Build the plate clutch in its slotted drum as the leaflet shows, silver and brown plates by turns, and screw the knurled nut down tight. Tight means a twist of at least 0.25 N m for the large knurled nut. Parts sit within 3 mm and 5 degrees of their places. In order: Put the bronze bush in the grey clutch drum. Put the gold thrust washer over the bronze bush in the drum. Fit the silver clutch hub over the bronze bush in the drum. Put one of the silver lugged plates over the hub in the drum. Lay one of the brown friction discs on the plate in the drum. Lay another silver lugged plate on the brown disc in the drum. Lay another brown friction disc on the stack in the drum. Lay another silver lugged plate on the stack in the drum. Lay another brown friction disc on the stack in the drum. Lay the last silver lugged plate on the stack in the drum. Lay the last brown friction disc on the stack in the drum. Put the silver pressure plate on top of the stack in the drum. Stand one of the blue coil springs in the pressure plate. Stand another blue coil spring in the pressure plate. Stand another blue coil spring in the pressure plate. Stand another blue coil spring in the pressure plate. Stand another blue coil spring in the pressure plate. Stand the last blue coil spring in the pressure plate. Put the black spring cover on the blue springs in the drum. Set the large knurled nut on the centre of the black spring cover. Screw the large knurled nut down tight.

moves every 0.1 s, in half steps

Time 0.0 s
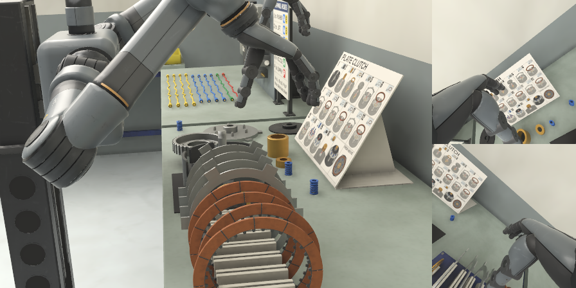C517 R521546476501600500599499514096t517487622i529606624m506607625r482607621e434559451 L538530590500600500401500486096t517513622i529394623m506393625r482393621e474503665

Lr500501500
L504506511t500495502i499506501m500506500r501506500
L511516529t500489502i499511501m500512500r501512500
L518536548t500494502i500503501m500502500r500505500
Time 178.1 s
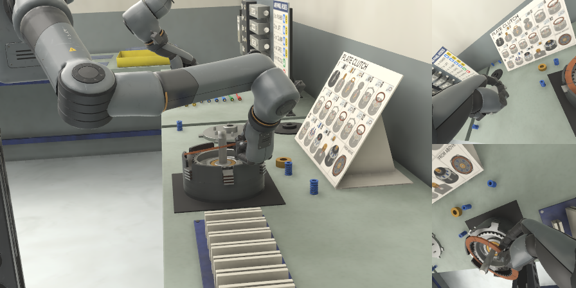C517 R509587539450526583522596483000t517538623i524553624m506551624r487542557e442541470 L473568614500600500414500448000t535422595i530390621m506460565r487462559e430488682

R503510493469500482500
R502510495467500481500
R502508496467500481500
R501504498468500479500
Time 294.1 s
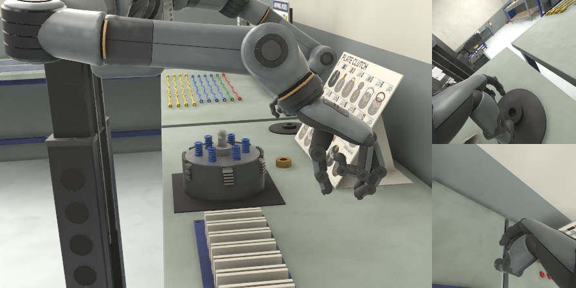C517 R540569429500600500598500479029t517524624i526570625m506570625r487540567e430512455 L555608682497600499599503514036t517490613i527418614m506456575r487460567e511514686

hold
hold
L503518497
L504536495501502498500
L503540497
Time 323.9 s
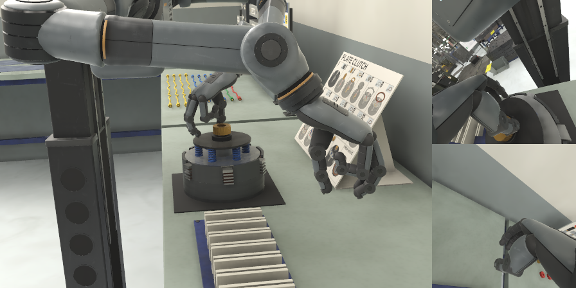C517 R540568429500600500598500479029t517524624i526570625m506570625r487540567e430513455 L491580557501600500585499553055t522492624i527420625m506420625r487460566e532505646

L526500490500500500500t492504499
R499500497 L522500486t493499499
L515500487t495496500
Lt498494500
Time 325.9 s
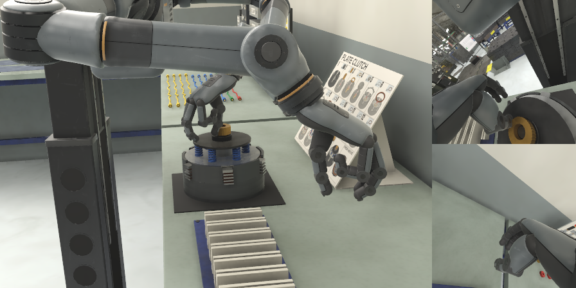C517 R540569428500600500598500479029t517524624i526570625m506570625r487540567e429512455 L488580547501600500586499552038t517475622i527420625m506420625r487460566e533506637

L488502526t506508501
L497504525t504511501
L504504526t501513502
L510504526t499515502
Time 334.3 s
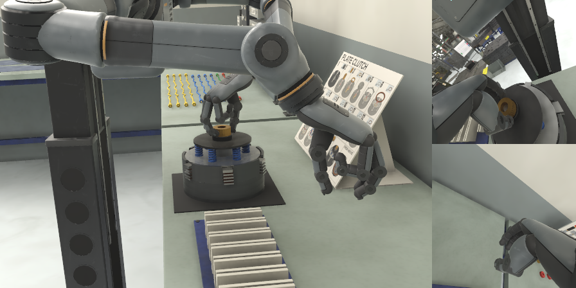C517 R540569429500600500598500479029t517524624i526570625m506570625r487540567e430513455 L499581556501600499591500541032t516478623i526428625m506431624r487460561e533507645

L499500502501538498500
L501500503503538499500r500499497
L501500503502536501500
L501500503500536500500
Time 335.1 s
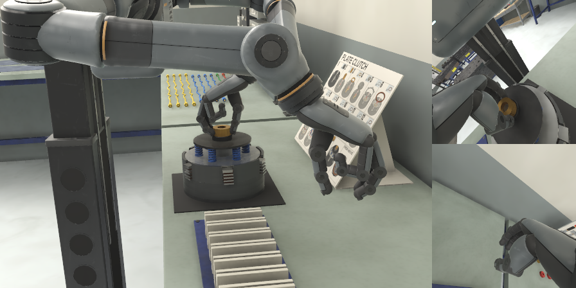C517 R540569429500600500598500479029t517524624i526570625m506570625r487540567e429513455 L498581556500600500599499486032t517478623i526428625m506431624r487458557e533508631

L503502503501536498500
L503502503501538498500
L505500504501538498500
L505500504501538498500t504462485m500517493r500499499
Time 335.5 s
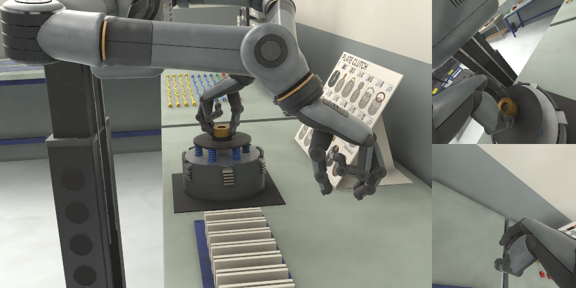C517 R540569429500600500598500479029t517524624i526570625m506570625r487540567e429513455 L498581555500600500591500459032t517478623i526428625m506431624r487458557e533507624

L505502504501538498500
L505502504501538498500
L506500505501536498500
L506500505501528498500
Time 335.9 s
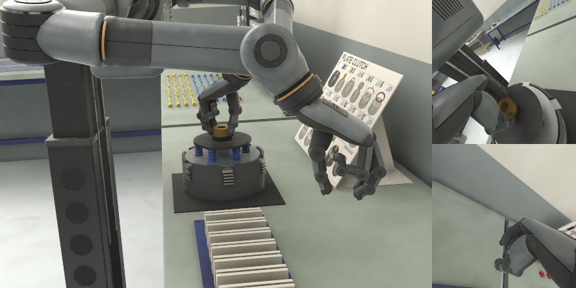C517 R540569429500600500598500479029t517524624i526570625m506570625r487540567e429513455 L498581555500600500579500439032t518478623i526428625m506431624r486457556e531506617

L506500505501520498500
L506500505501516498500
L508500506499514497500t501462485
L509500504499514497500
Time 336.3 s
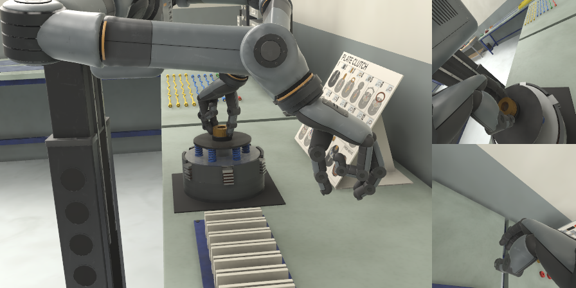C517 R540569429500600500598500479029t517524624i526570625m506570625r487540567e429513455 L498581555500600500571499429032t518478623i526427625m506431624r486457556e531505614

L507500503501514498500
L509500504501514498500
L507500503501514498500
L507500503501514498500
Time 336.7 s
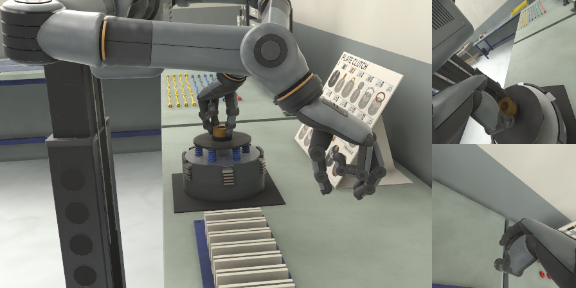C517 R540569429500600500598500479029t517524624i526570625m506570625r487540567e430513455 L498581556500600501564500423032t518478623i526427625m506431624r486457556e530505612

L507500503499516497500
L507500503499516497500
L507500503499514497500
L507500503501520498500
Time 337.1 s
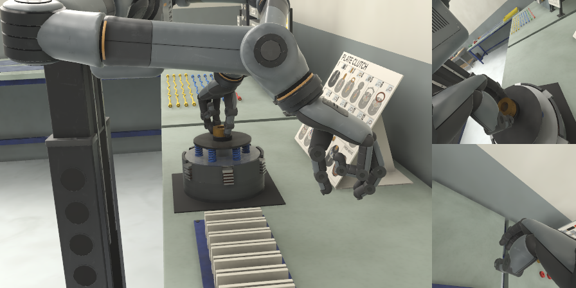C517 R540569429500600500598500479029t517524624i526570625m506570625r487540567e430513455 L498581556501600500555500417032t516478623i526428625m506430624r486457556e530504610

L508500501500530500500
L508500501498526499500
L507500503499512497500
hold
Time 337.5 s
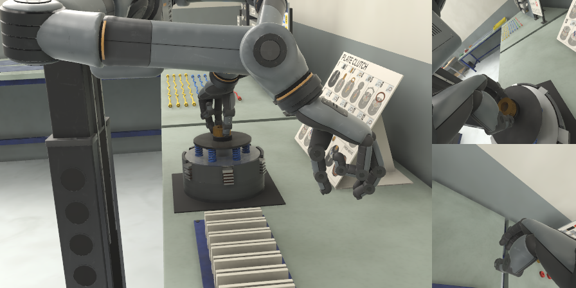C517 R540569429500600500598500479029t517524624i526570625m506570625r487540567e430513455 L498581556500600500543500410032t516478623i526428625m506430624r486457556e529503608

hold
L508500501499510497500t503463486i498524493m500517494
L508500501499518497500
L508500501499522497500
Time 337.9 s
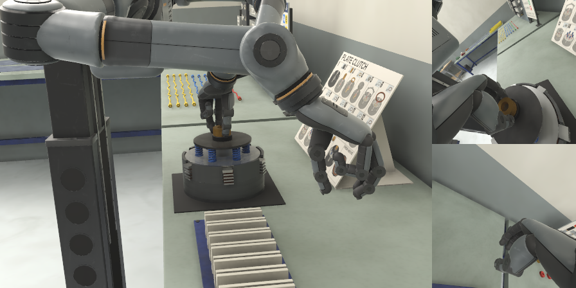C517 R540568429500600500598500479029t517524624i526570625m506570625r487540567e430513455 L497581556500600500536500407032t518478623i526427625m506431624r486457556e528502607

L510500502501522498500
L510500502501516498500
Lt499464486i498524493m500515494
Lt498464487
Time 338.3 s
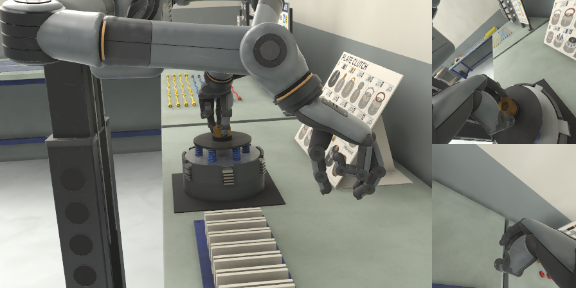C517 R540569429500600500598500479029t517524624i526570625m506570625r487540567e429513455 L497581556500600501529501404032t518478623i526427625m506431624r486457556e528502605

Lt499465487i498523493
L502500501500500500500
hold
hold
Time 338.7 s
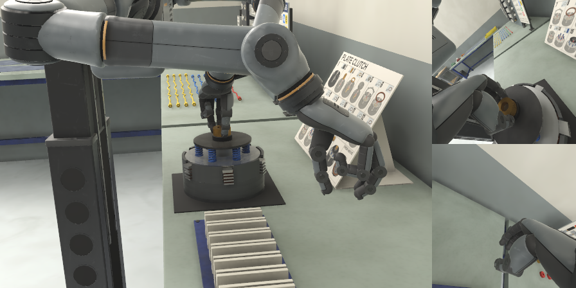C517 R540569429500600500598500479029t517524624i526570625m506570625r487540567e430513455 L497581556500600501530501405032t518478623i526428625m506431624r486457556e528502605

hold
L500500500500500500500
hold
hold
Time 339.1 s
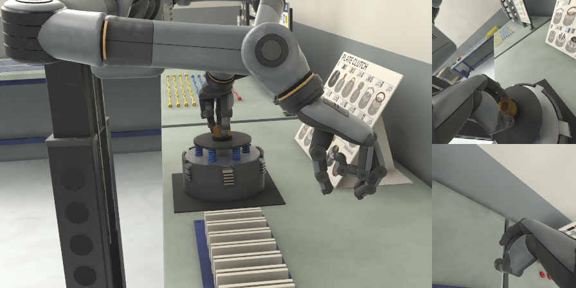C517 R540569429500600500598500479029t517524624i526570625m506570625r487540567e430513455 L497581556500600501531501405032t517478623i526428625m506431624r486457556e528502605

hold
Lt500467489i498522494m500514495
Lt499483496i499511498m500507498
Lt500501500i500499500m500501500
Lm500499500
Lt500501500i500499500m500498500
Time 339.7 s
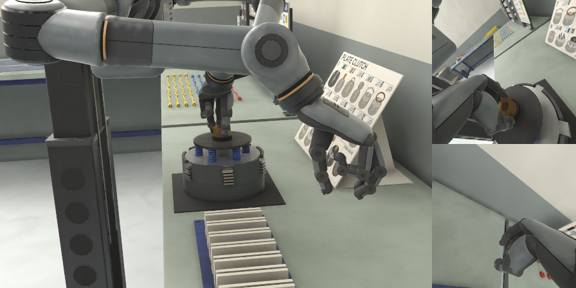C517 R540569429500600500598500479029t517524624i526570625m506570625r487540567e430513455 L497581556500600501530501405036t517480623i526426625m506430625r486457556e528502605

Lt500501500i500498500m500498500
Lt500503500i500497500m500497500
Lt500508500i501493500m500491500r500502504
Lt500505500i500496500r500501505
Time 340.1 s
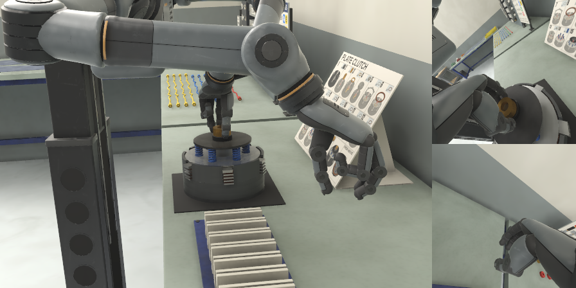C517 R540569429500600500598500479029t517524624i526570625m506570625r487540567e429513455 L497581556500600501530501405044t517484624i526422625m506425625r486458557e528502605

Lt500502500i500499499m500496500r500501505
Li500502499r500501506
L503484503499504497500t500499500m500501500r500501505
L507462508497504497500r500501504
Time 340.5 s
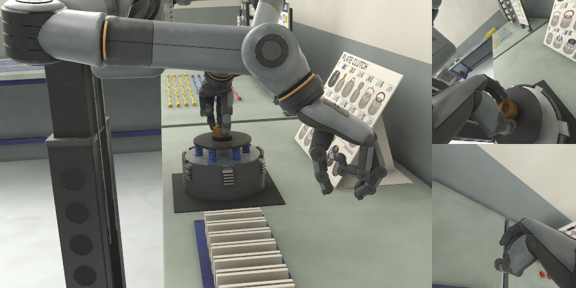C517 R540569429500600500598500479029t517524624i526570625m506570625r487540567e429513455 L498578556501600500528500404048t517486624i526422624m506421625r487459565e528501605

L504448526
L497446551
L494450567
L492456576
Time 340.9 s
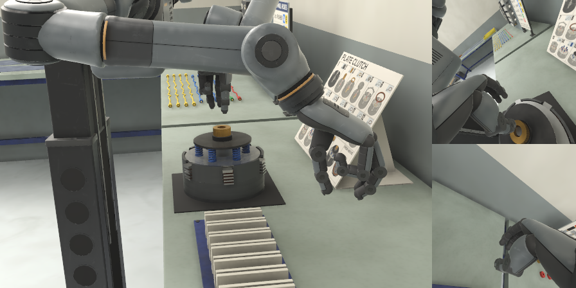C517 R540569429500600500598500479029t517524624i526570625m506570625r487540567e430513455 L497567567502600499528499404048t517486624i526422624m506421625r487460566e531493615

L492464567
L494472552
L497484531
L499494513
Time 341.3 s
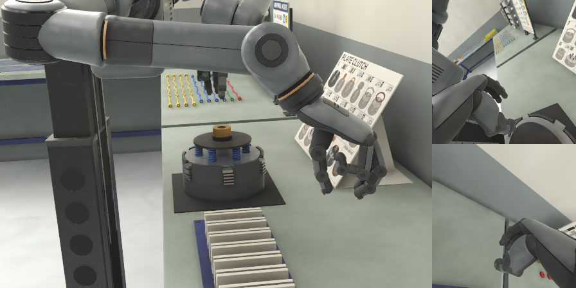C517 R540569429500600500598500479029t517524624i526570625m506570625r487540567e430513455 L496562577502600499528499404048t517486624i526422624m506421625r487460566e532489626

hold
hold
hold
hold
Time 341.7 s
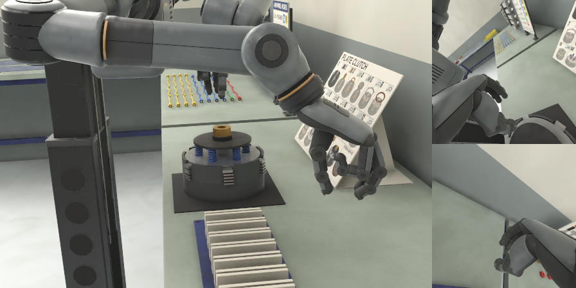C517 R540569429500600500598500479029t517524624i526570625m506570625r487540567e430513455 L496562577501600500528499404048t517486624i526422624m506421625r487460566e532489626

hold
hold
hold
hold
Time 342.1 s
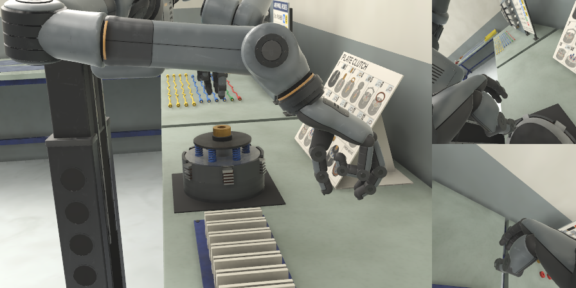C517 R540569429500600500598500479029t517524624i526570625m506570625r487540567e429513455 L496562577501600500528499404048t517486624i526422624m506421625r487460566e532489626

hold
hold
hold
hold
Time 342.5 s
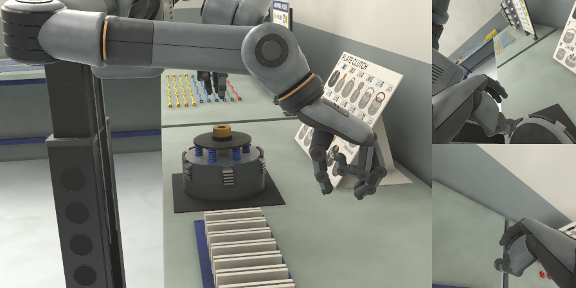C517 R540569429500600500598500479029t517524624i526570625m506570625r487540567e429513455 L496562577501600500528499404048t517486624i526422624m506421625r487460566e532489626

done
